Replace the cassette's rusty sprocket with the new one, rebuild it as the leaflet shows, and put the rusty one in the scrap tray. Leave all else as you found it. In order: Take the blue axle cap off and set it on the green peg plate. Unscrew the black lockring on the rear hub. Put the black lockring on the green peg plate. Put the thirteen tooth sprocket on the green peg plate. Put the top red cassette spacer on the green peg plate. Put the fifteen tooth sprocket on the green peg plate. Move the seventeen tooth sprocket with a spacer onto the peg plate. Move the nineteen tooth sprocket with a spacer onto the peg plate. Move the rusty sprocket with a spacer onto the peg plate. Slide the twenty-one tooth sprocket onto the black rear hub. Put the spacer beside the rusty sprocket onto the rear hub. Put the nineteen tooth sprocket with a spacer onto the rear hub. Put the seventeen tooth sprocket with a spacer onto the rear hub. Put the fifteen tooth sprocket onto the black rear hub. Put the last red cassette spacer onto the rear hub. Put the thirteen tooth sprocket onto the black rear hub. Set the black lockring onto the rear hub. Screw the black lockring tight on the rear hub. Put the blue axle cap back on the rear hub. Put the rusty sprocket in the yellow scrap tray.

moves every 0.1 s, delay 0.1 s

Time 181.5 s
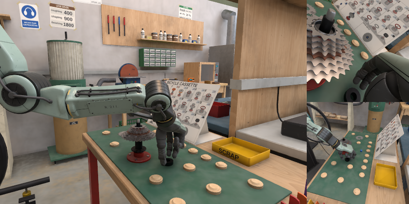C510 R514574410500600500547500588052t520521649i530593650m508591649r486549574e419516376

R500489500i500499500r500500504
R500494500
Rr500500501
Rr500500501
hold
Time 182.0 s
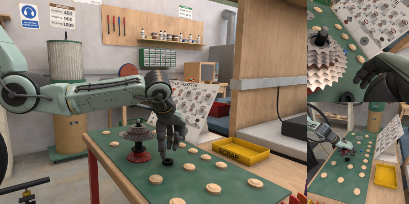C510 R514570410500600500547501588052t519520649i531592650m508592649r486548580e419516376

hold
Rt500497501i499505501m499495498
Rt500487502i496516502m498477485
Rt500478501i494524500m499468467
Rt501476499i493522498m501470452
Rt501480497i493517496m502486460
Rm501495481
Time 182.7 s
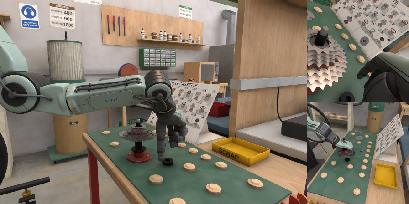C510 R514570410500600500547501588073t520495649i523619650m508554605r486548580e419515376

Rm500498492
Ri499501500m500499496
hold
hold
R500494500500503500500t500507501i500492502
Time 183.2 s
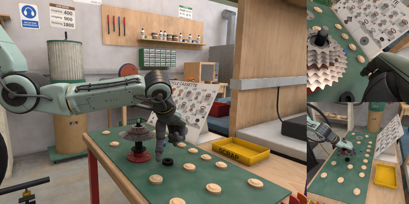C510 R514570410500600500547501588083t520487647i520626648m508552590r486548580e419515376

R500487500501505500500t500510501i500489502
R500478500501508500500t499512501i500490501
R499471500500511500500t499511500i500492500
R495464503499513500500t500510500i500491500
R491460505500515500500t500510500i500490500
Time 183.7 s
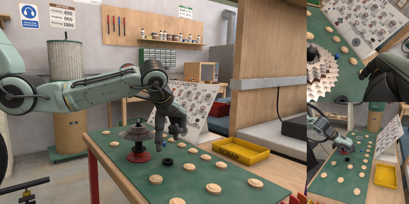C510 R514558410500600500560500580060t519503649i520610650m508552590r486548580e415518377

R484461508500516500500t500511500i500490500
R476467512500516501500t500511500i500490500
R469475516500516501500t500510500i500490500
R465484519500515501500t500509500i500489500
R465493518499514501500t500509500i500489500
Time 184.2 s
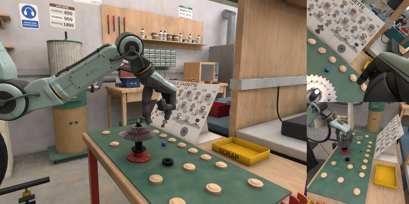C510 R504541416500600501580499560037t519517649i520595650m508552590r486548580e406522380

R469500516499513501500t500509500i500494500
R477508512500511500500t500503500i500494500
R485514508500508500500t500503500
R492514504500505501500i500496499
R497511501500504501500t501508498i501491498m500501498r500500498
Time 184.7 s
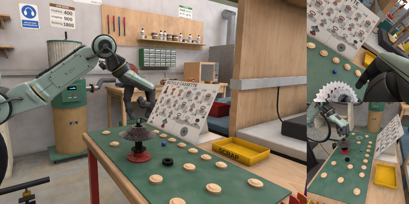C510 R488543424500600500592500540021t519527649i520583650m508552590r486548580e391526381

Rt500502500i500499500m500501500r500500501
R500502500t500503500i500498500m500501500r501500500
Rt499498501i499504501m500500501r500500501
R500500500
hold
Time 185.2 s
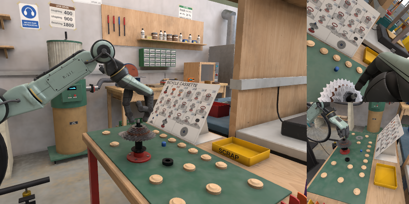C510 R488545424500600500593500537018t519530649i520582650m508553589r487548580e390526381

hold
R501504500
R501509500
R500509500
R500507500
R500506500
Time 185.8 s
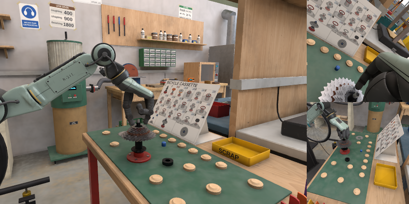C510 R488548424500600500593500537018t519530649i520582650m508553589r487548580e389527381

R500506500
hold
hold
Rt500505500i500496500
Rt500508500i501492500
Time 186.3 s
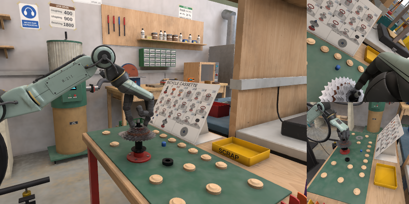C510 R488549424500600500593500537018t519530649i520582650m508553589r487548580e389527381

Rt500512500i501489500
Rt501505499i501496499
Rt502511496i502490496m500500497r500500497
Rt502518494i503483494m500500496r500500496
Rt502521494i503481494
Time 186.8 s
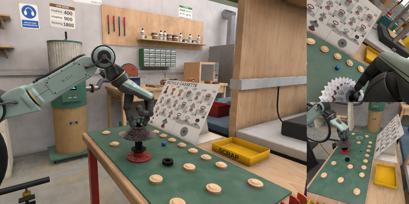C510 R489549424500600500593500537015t519532649i521579650m508553587r487549577e389527381

R499504500m500500496r500500497
Rm500500496r500500497
R499502500m500500496r500500497
R499499500m500500496r500501497
R500497500m500500496r500501497
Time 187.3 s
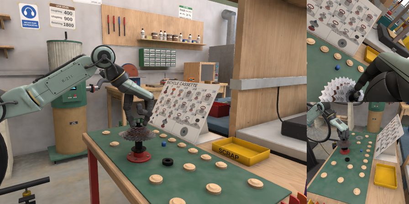C510 R488549424500600500593500537015t519532649i521579650m508553581r487549572e388527381

R500495500t502520494i503482494m500500496r500501497
R500495500t502514496i502487496m500500497r500501497
Rt501510498i501491498m500501498r500501497
Rt501509498m500501498r500501498
Rm500501499r500501499
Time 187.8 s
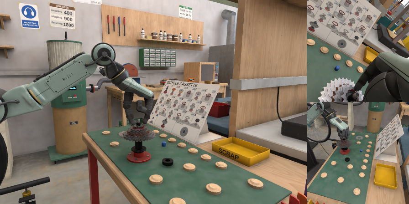C510 R488548424500600500593500537015t519533649i520580650m508554576r486551568e389527381

hold
hold
R499493500
R500486499501500499500
R503482494502500499500
R506481486
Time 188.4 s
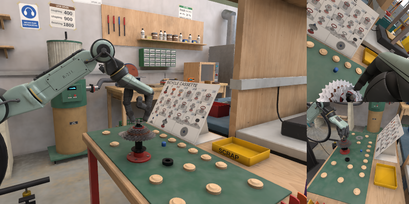C510 R489542423501600501593499537015t519533649i520580650m508554575r486551567e391526381

R510487476
R515495466
R518499459t501510497i501490497
R519499455t501512497i501488497
R520500454t501514496i502486496
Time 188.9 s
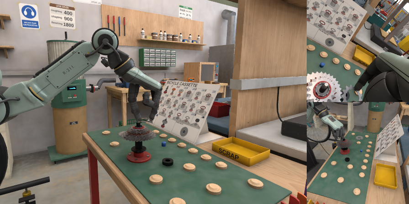C510 R497539403501600502593499537015t519533649i520580650m508554575r486551567e397525377

R520501454t502516496i503484496
R521500454t502518495i503482495
R520501454t502520495i503480494
R520505454
R519510456
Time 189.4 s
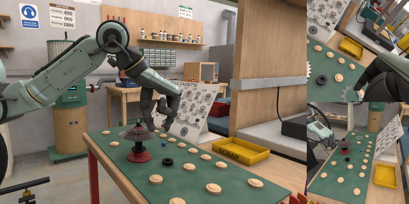C510 R508540377500600502593499537015t519533649i520580650m508554575r486551567e406522369

R517519459
R516528463
R512537472
R509542480
R505544488
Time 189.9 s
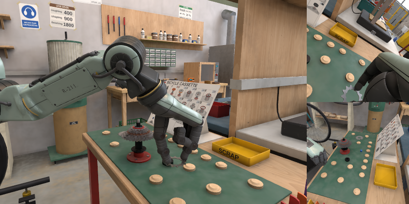C510 R516557359500600502593499537015t519533649i520580650m508554575r486551567e409520363

R502541495
R500534499
R500527501
R500519501
R499513501
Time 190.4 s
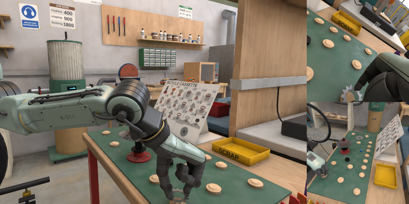C510 R517574357500600502593499537015t519533649i520580650m508554575r486551567e408520363

R499509501t502517495i503483495
R500507501t501511497i501489497r500501500
R500504500t501509498i501491498
hold
hold
hold
